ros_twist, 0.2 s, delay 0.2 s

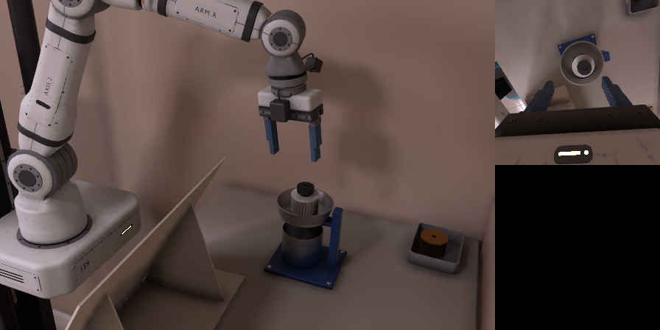R 591 115 1099, 12 6 -99, 97 -21 10, 80. Base. Camera 846 -726 1499, -35 83 -44, 92 39 1

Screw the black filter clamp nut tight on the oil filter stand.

twist: {linear: {x: -0.102, y: -0.020, z: 0.083}, angular: {x: 0.17, y: -0.41, z: -0.08}}
gripper: {position: 0.080}
cmd_vel: {linear: {x: 0.000, y: 0.000}, angular: {z: 0.00}}
